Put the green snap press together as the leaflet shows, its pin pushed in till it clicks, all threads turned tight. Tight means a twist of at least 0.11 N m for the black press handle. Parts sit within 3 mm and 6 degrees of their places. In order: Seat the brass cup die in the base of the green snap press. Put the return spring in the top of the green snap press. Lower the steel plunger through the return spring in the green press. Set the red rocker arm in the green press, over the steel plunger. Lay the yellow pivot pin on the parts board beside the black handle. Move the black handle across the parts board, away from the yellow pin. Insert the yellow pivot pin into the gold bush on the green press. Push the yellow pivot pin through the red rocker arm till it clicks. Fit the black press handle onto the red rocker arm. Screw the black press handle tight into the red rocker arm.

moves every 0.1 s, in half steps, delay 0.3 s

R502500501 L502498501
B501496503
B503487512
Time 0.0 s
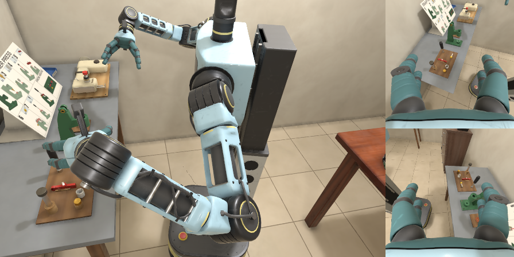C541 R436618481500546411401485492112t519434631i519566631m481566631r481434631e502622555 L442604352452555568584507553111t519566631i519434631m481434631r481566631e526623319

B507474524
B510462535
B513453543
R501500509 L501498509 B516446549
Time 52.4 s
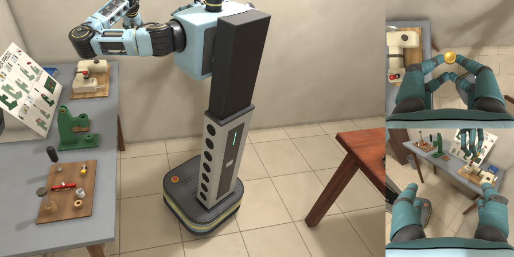C541 R488618598438546437424485563112t519434631i519566631m481566631r481434631e592621603 L429625569490587549598500519014t518516631i519484631m481494627r481504627e406599478

Li498532481 B507504584
Li498532481 B506503584
Li498532481 B506503583
Li498532481 B506504582
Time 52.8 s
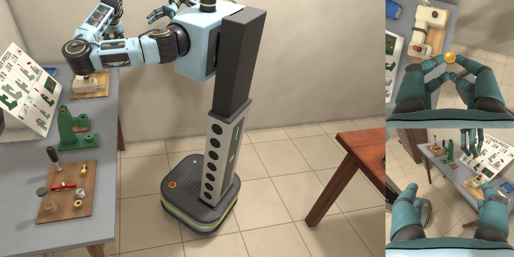C541 R460618585456546423410485542112t519434631i519566631m481566631r481434631e559621616 L410625541478587545590500543014t518516631i519484631m481494627r481504627e412599447

Li498532481 B507504580
Li498532481 B506504578
Li498532481 B506504576
Li498532481 B506503573
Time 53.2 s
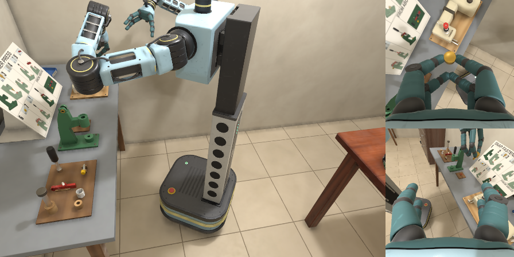C541 R437618565477546414403485518112t519434631i519566631m481566631r481434631e524621620 L399625510467587538576500565014t518516631i519484631m481494627r481504627e425599419

Li498532481 B506503570
Li498532481 B505503567
Li498532481 B505503563
Li498532481 B505502559
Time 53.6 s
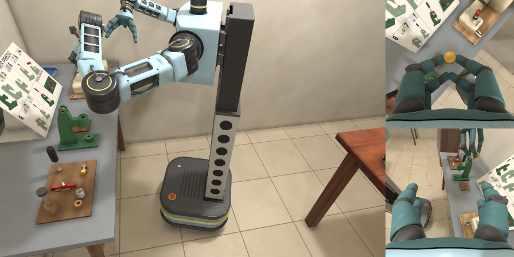C541 R420618542498546411401485495112t519434631i519566631m481566631r481434631e492621616 L396625480460587529559500581014t518516631i519484631m481494627r481504627e442599397

Li498532481 B504502555
Li498532481 B504502550
Li498532481 B504502545
Li498532481 B503502540
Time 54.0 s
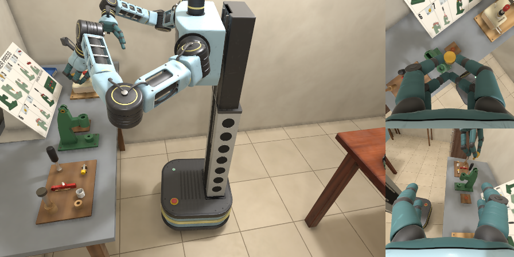C541 R411618521515546412404485476112t519434631i519566631m481566631r481434631e467621607 L399625456455587521543500590014t518516631i519484631m481494627r481504627e461599383

Li498532481 B502502535
Li498532481 B502501530
Li498532481 B502501525
Li498532481 B502501519
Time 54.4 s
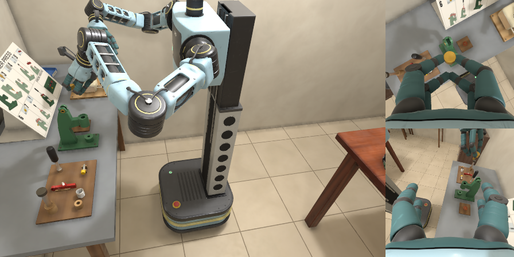C541 R407618505526546415408485463112t519434631i519566631m481566631r481434631e450621597 L404625439452587515530500595014t518516631i519484631m481494627r481504627e476599375

Li498532481 B502501513
Li498532481 B501500507
Li498532481
Li498532481
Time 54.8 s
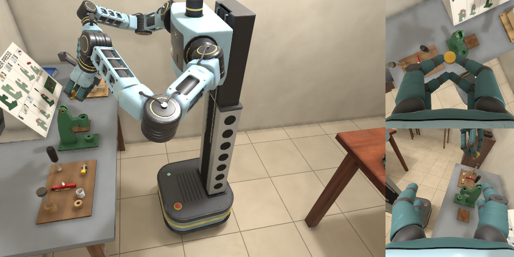C541 R406618497532546417411485457112t519434631i519566631m481566631r481434631e441621591 L408625430451587511523500597014t518516631i519484631m481494627r481504627e485599371

Li498532481
Li498532481
Li498532481
Li498532481
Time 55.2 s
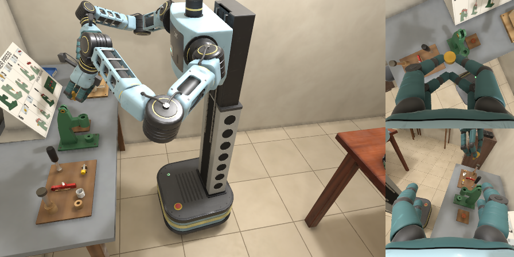C541 R406618496533546417411485456112t519434631i519566631m481566631r481434631e440621590 L408625430451587511523500597014t518516631i519484631m481494627r481504627e486599370

Li498532481
Li498532481
Li498532481
Li498532481
Li498532481
Li498532481
Li498532481
L515502499500502500500i498532481
L531506497500504500500i498532481
L551534494499508502500i498532481
L567568493501510503500i498532481
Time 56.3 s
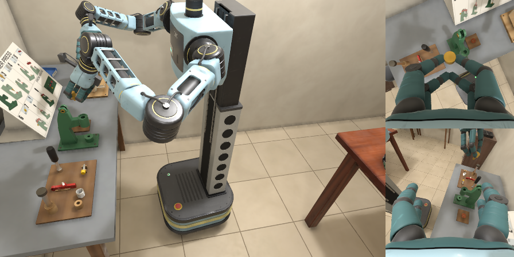C541 R406618496533546417411485457112t519434631i519566631m481566631r481434631e440621590 L408625430451587511523500597014t518516631i519484630m481494627r481504627e486599371

L572598495501514503500i498532481
L568614500501514503500i498532481
L556624504501514503500i498532481
L541630509501514503500i498532481
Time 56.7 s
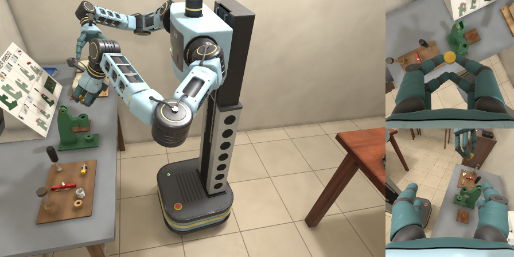C541 R406618496533546417411485456112t519434631i519566631m481566631r481434631e440621590 L415630429451586513526501596014t518516631i519485630m481494627r481504627e493600367

L522632517501516503500i498532481
L504630525499516502500i498532481
L477624534499514502500i498532481
L450612541501514503500i498532481e441558533
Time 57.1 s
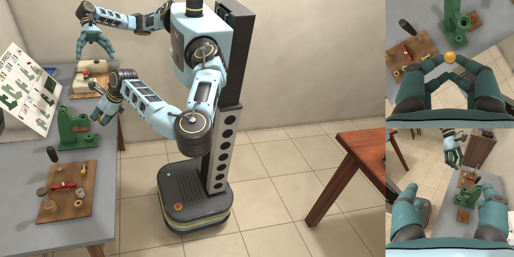C541 R406618496533546417411485457112t519434631i519566631m481566631r481434631e440621590 L425651429450585517534501594014t518516631i519485630m481494627r481504627e506606365

L426588549501514503500i498532481
L410564552501512503500i498532481
L413538549499508502500i498532481
L427520541i498532481
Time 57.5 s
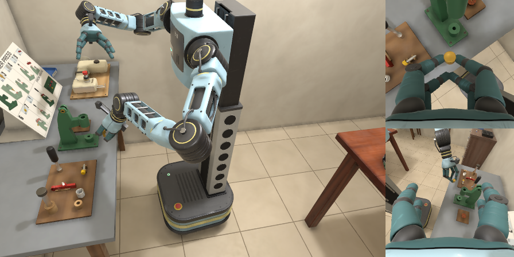C541 R406618496533546417411485457112t519434631i519566631m481566631r481434631e440621589 L422674434451584522543501590014t518516631i519485630m481494627r481504627e502615369

L452506527i498532481
Li498532481
L492496504i498532481
Li498532481
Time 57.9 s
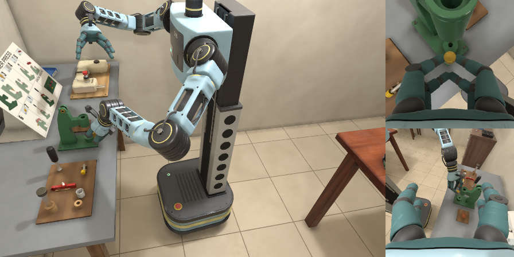C541 R406618496533546417411485457112t519434631i519566631m481566631r481434631e440621590 L408683443452584525548501588014t518516631i519485630m481494627r481504627e488622377

Li498532481
Li498532481
Li498532481
L499498502502500501500i498532481
L497500503i498532481
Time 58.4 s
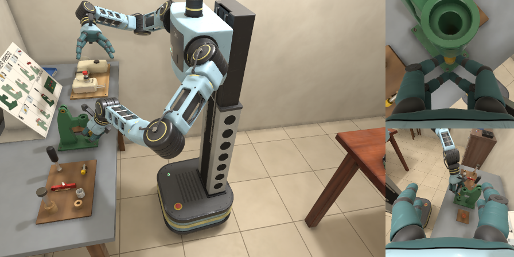C541 R406618496533546417411485457112t519434631i519566631m481566631r481434631e440621590 L404683445452584525548501588014t518516631i519485630m481494627r481504627e486623379

L494500504i498532481
L492500505i498532481
L489500507i498532481
L488502508i498532481
L489502507i498532481
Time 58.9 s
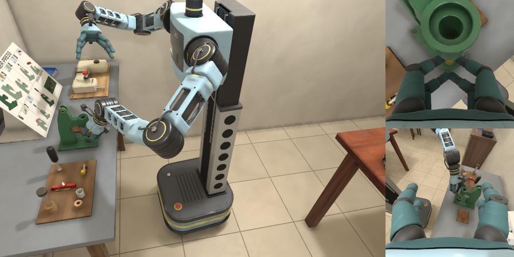C541 R406618496533546417411485457112t519434631i519566631m481566631r481434631e440621590 L403683445452584526548501588014t518516631i519485630m481494627r481504627e485623379

L492502505i498532481
L494502504i498532481
L499504502i498532481
L503504499i498532481
